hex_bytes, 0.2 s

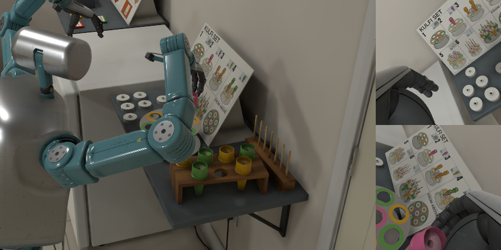R 32 809 1455, 0 100 0, 56 0 83, 36, tips 15 21 124, 21 72 125, 4 72 125. L -334 781 1800, 0 100 0, -88 0 -48, 96, tips 15 12 123, 21 -106 124, 4 -106 125. Base. Camera 1055, 2 53 85, 100 -3 0

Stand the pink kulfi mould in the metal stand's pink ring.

A018F4826800800800C67800800800800800800800800800800800800800800800000800800800800800800800800800800800800
